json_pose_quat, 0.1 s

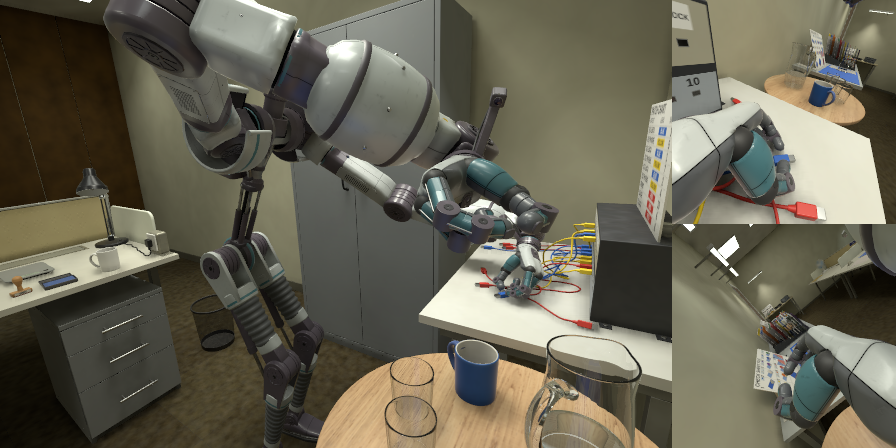R 737 -597 1157, 66 -67 -35, -71 -70 0, 7, tips 24 39 133, 26 78 135, 9 54 93. L 764 60 792, -57 -35 -74, -52 85 0, 8, tips 24 -38 133, 26 -79 135, 9 -54 93. Base. Camera 702 -926 1251, -41 88 -24, 91 40 -7
{"right": {"position": [0.737, -0.597, 1.157], "rotation": [0.219, 0.757, -0.316, 0.529], "gripper": 0.007, "thumb": [0.024, 0.039, 0.133], "index": [0.026, 0.078, 0.135], "middle": [0.009, 0.054, 0.093]}, "left": {"position": [0.764, 0.060, 0.792], "rotation": [0.345, 0.255, -0.898, 0.097], "gripper": 0.008, "thumb": [0.024, -0.038, 0.133], "index": [0.026, -0.079, 0.135], "middle": [0.009, -0.054, 0.093]}, "base": [0.000, 0.000, 0.000]}

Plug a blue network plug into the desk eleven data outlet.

{"right": {"position": [0.736, -0.596, 1.157], "middle": [0.009, 0.054, 0.092]}, "left": {"position": [0.768, 0.062, 0.791], "rotation": [0.339, 0.304, -0.883, 0.117], "thumb": [0.024, -0.037, 0.134], "index": [0.026, -0.079, 0.136]}}
